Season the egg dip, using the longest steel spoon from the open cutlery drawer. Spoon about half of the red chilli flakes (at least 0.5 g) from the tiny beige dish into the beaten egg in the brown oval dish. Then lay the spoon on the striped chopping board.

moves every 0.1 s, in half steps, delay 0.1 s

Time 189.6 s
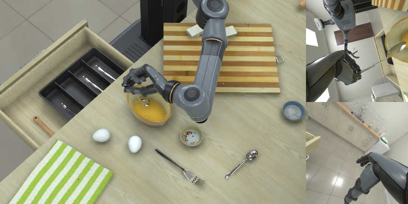C560 R349813575500600500419500442096t517487622i529606623m506607625r482607621e375769679 L480807444408540494513515402000t516461623i524448624m506447624r486457556e544799504

L498498506498502499500e491518498
L490490528485514490500
L483478553472528483500
L480470566466536478500
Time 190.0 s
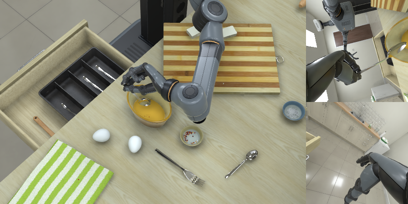C560 R349813575500600500419500442096t517487622i529606623m506607625r482607621e375769679 L478806448410543497506507400000t516461623i524448624m506447624r486457556e545798504

L481472569465536477500
L492486571465536477500
L507502575465536477500
L525516578465536480500
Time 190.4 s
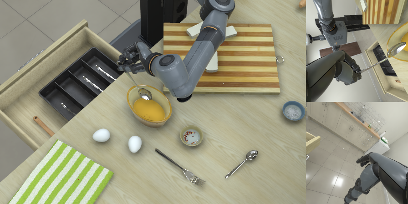C560 R349813575500600500419500442096t517487622i529606623m506607625r482607621e375769679 L476803463419559507479481404000t516461623i524448624m506448624r486457556e552791507

L536526583466536478500
L538530581466536478500
L537530576468534479500e553432550
L532528566474530482500e541442545
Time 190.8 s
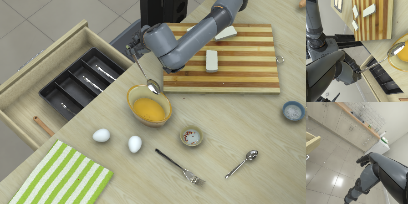C560 R349813575500600500419500442096t517487622i529606623m506607625r482607621e375769679 L484809481432573508451463421000t516461623i524448624m506448624r486457556e565778516

L524524557480524484500e528482530
L521522550483522486500e525524517
L530524549482522488500e528544517
L544534553480528484500e531550522
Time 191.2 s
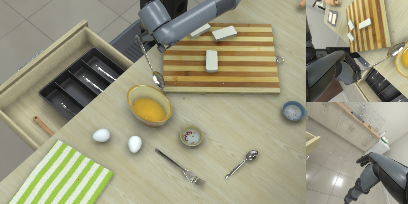C560 R349813576500600500419500442096t517487622i529606623m506607625r482607621e375769679 L490815493442581507433457439000t516461623i524448624m506448624r486457556e571781522

L559544560478534480500e533560529
L565548562476538478500e540546542
L568550559478538480500e548514556
L568550559479538478500e549496564
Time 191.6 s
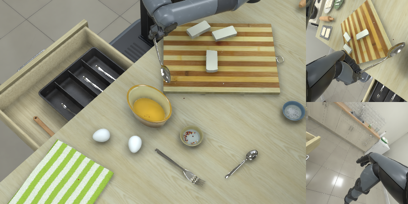C560 R349813575500600500419500442096t517487622i529606623m506607625r482607621e375769679 L503825506455589505416459466000t516461623i524448624m506448624r486457556e581790531

L566552558479536478500e546500570
L562562554481534479500e541518574
L554570545482528483500e537514576
L536576529487520490500e528500561
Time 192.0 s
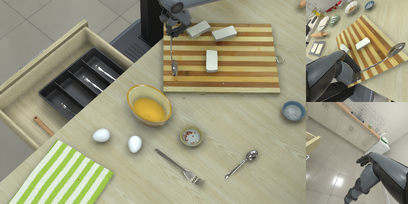C560 R349813575500600500419500442096t517487622i529606623m506607625r482607621e375770679 L518838517468595500405468495000t516461623i524448624m506448624r486457556e590793548

L522574515492512494500
L511558506
L503538502498502499500
L502516501
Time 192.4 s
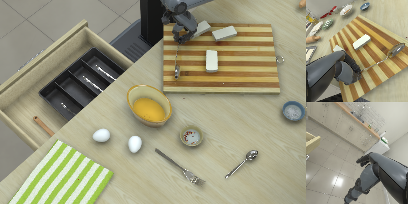C560 R349813575500600500419500442096t517487622i529606623m506607625r482607621e375770679 L522852520471596497404472504000t516461623i524448624m506448624r486457556e592792553

hold
hold
hold
L498504499503500500500t502486495i499510496m500505497
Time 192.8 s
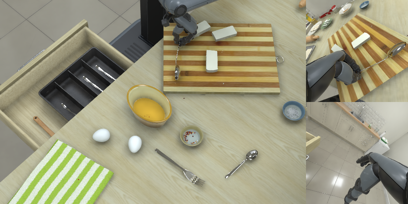C560 R349813576500600500419500442096t517487622i529606623m506607625r482607621e375770679 L522853520472596497404472505000t516461623i524448624m506447624r486457556e592792553

Lt501497499i500502499m500501499
L500502500503500500500t500501500i500499500m500499500
L500502500t500501500i500498500m500499500
Lt500501500i500497500m500498500
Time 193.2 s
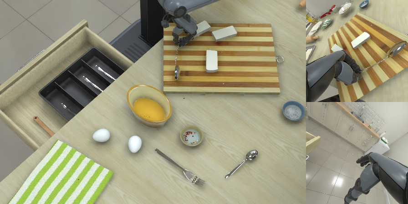C560 R349813575500600500419500442096t517487622i529606623m506607625r482607621e375770679 L522854520472596499404472504000t516463624i524448624m506446624r486457556e592792552

L500500500t500502500i500496500m500497500
L500498500t500506499i501490500m500493500r500501502
L500496500t501513500i502483501m500487501r500501505
L500492500t501517499i502478500m500484501r500500506
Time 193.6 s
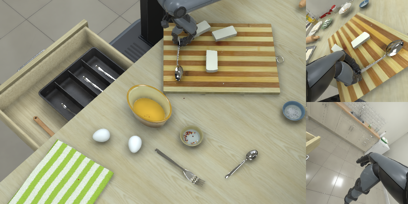C560 R349813575500600500419500442096t517487622i529606623m506607625r482607621e375770679 L522853520472596499404472504008t516466623i525442624m506442624r486458557e592792552

L500490500t501511500i502480500r500501505
L500486500t500505500i501485499r500501505
L502478501i500498500
L500468500i499505501r500501503
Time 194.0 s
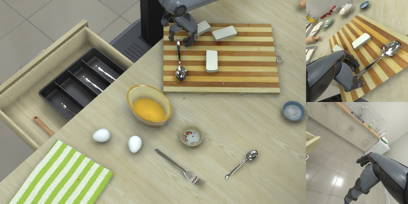C560 R349813575500600500419500442096t517487622i529606623m506607625r482607621e375770679 L522851520472596499404472504039t517480623i527420624m506428625r487459564e592792552

L500458500i499508501r500501502
L500450500
L500446500
L498450499e501484493
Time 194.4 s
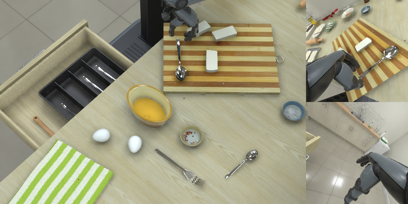C560 R349813575500600500419500442096t517487622i529606623m506607625r482607621e375770679 L522841520472596499404472504036t517479623i526427625m506427625r487460567e592793552

L498456499e502466494
L499474502e504474498
Le503490500
hold
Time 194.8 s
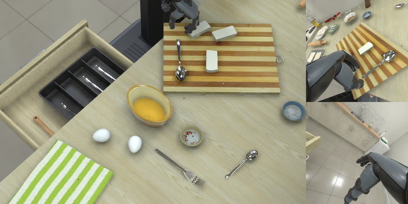C560 R349813576500600500419500442096t517487622i529606623m506607625r482607621e375770679 L522833521472596499404472504035t517479623i526428624m506427625r487460567e592788551

hold
hold
hold
L502506458484498513500t500506500i501494500m500494500
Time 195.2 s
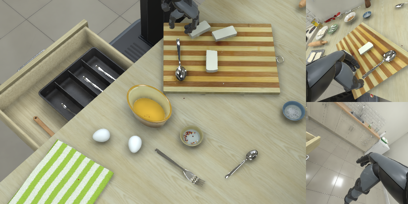C560 R349813575500600500419500442096t517487622i529606623m506607625r482607621e375770679 L522833520472596499404472504035t517479623i526428624m506427625r487460567e592788551

L505512417469496526500t500512500i501488500m500488500
L509512402462494531500t500516500i502483500m500483500
L507512401461494530500t500518500i502482500m500482500
L506514403461494530500t500517500i502482500m500482500e497568546
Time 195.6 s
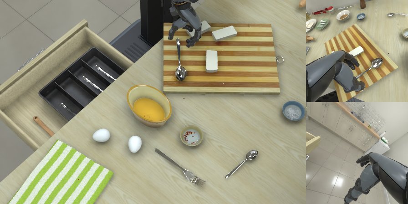C560 R349813575500600500419500442096t517487622i529606623m506607625r482607621e375770679 L522835503455587478411456509061t517492624i527414625m506414625r487460567e594797562

L508516404464494525500t500512500i501491501m500487500e492568532
L516512403475494516500t500508500i500496501
L529508403489492504500i500498500
L536506403501492496500t500502500
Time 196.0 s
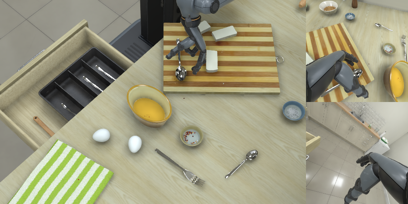C560 R349813576500600500419500442096t517487622i529606623m506607625r482607621e375770679 L524837481444572459418445515091t517507623i528400626m506398625r487460567e593806562

L540506404507492491500
L542504406509492489500
L539502406511492486500
L522500408517492478500
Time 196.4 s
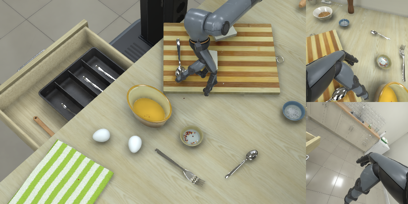C560 R349813575500600500419500442096t517487622i529606623m506607625r482607621e375770679 L533839460452578461414450507093t517508623i528400625m506398625r487460567e589799546

L503498413522492472500
L493494438519494477500
L493490467511496486500
L494494482507500491500
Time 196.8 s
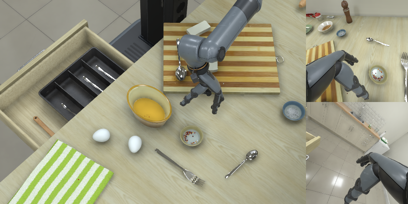C560 R349813575500600500419500442096t517487622i529606623m506607625r482607621e375770679 L534839444468590471406465497093t517508623i528400625m506398625r487460567e578784528

L491498485507500491500e468466469
L494498482507498491500e467468471
L496498479509498492500e470480474
L495498481509498492500e471496472
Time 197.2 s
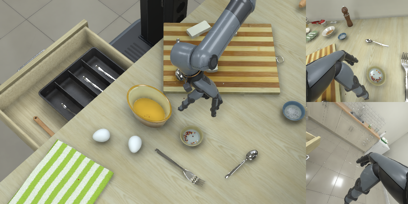C560 R349813575500600500419500442096t517487622i529606623m506607625r482607621e375770679 L533839441475594477404472494093t517508623i528400625m506398625r487460567e571778522

L496494479509498489500e471514469
L492494471514498483500
L484496462519498479500
L477502459522498479500e421562442
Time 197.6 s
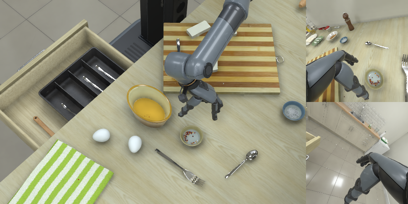C560 R350813576500600500419500442096t517487622i529606623m506607625r482607621e375770679 L533838436485598486402483490093t517508623i528400625m506398625r487460567e561787512

L477502459522496479500e411536447
L479498465518496481500e411506455
L488494480510498487500e447490476
hold
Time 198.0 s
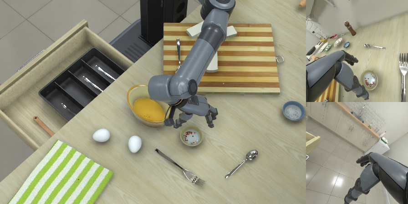C560 R349812575500600500419500442096t517487622i529606623m506607625r482607621e375769679 L528837428499600500401499487093t517508623i528400625m506398625r487460567e544790503

hold
L503500500
hold
L498504499
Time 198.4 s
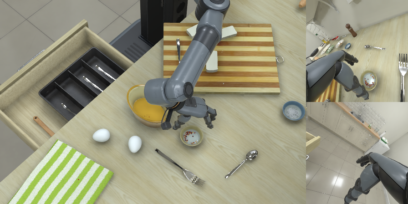C560 R350813575500600500419500442096t517487622i529606623m506607625r482607621e375770679 L529838427500600501401500486093t517508623i528400625m506398625r487460567e544790503

L501522498498502499500
L506542499e504506501
Re500500500 L506550499e500508500
L504548498
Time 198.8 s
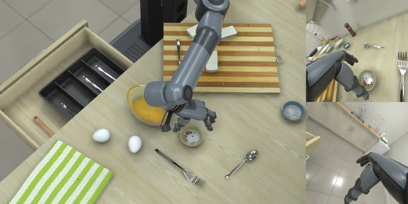C560 R349813575500600500419500442096t517487622i529606623m506607625r482607621e375770679 L530844427501600500401501487093t517508623i528400625m506398625r487460567e544791503

L500544500
L499538502
L500528500
L502522501
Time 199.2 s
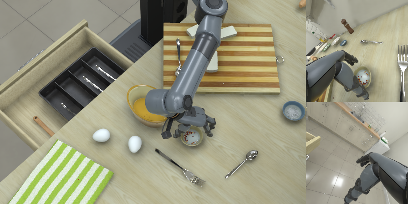C560 R349813575500600500419500442096t517487622i529606623m506607625r482607621e375770679 L529853427500600500401500487093t517508623i528400625m506398625r487460567e543794503

hold
L500502500
hold
hold
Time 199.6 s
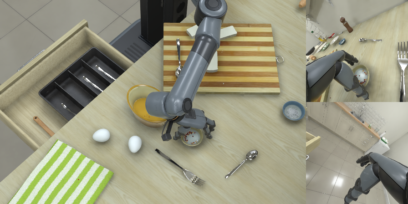C560 R349813575500600500419500442096t517487622i529606623m506607625r482607621e375770679 L530855427500600500401500487093t517508623i528400625m506398625r487460567e543795503

Lt500496500i500501499m500503499
Lt500490500i499506499m500508499
L500500500t500487500i499509499m500512500
Lt500489500m500513501
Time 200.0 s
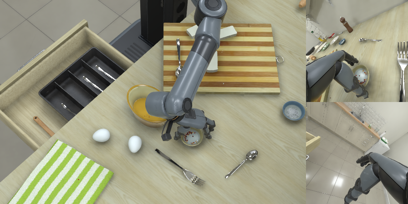C560 R349813575500600500419500442096t517487622i529606623m506607625r482607621e375770679 L530855427500600500401500487081t517502624i528405626m506403624r487460567e543795503

Lt500495500i499507499m500506500
Lt500499500i500504500m500499500
Lt500496500i500501500m500501500
Lt500493500m500502500r500500498
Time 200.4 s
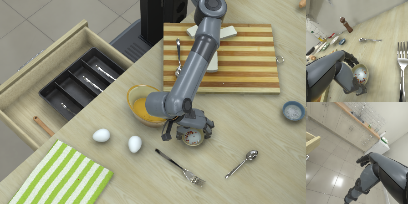C560 R349813575500600500419500442096t517487622i529606623m506607625r482607621e375770679 L530855427500600500401500487070t517497623i527411625m506409625r487460567e543795503

Lr500500497
hold
Lr500500497
hold
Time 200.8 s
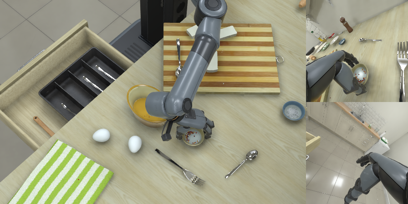C560 R349813575500600500419500442096t517487622i529606623m506607625r482607621e375770679 L530855427500600500401500487069t517495623i528409625m506409625r487460564e543795503

hold
L501500498500508500500
L502500497500518500500r500499499
L504498498500526500500
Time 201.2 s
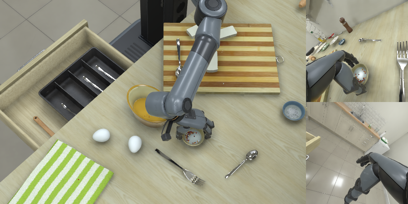C560 R349813575500600500419500442096t517487622i529606623m506607625r482607621e375770679 L530855427500600500401500490069t517495623i528409625m506409625r487460562e544795503

L505498497500532500500
L504498495500536500500
L504498495500536500500
L505498494500536500500
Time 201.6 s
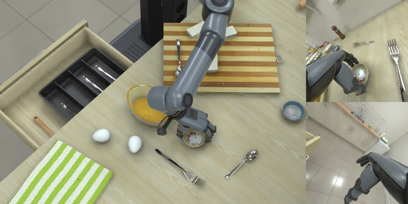C560 R349813575500600500419500442096t517487622i529606623m506607625r482607621e375770679 L531855426500600500401500516069t517495623i528409625m506409625r487459561e551792506

L507498495502538501500
L505498497502538501500
L505498497499536502500
L504500495499532502500
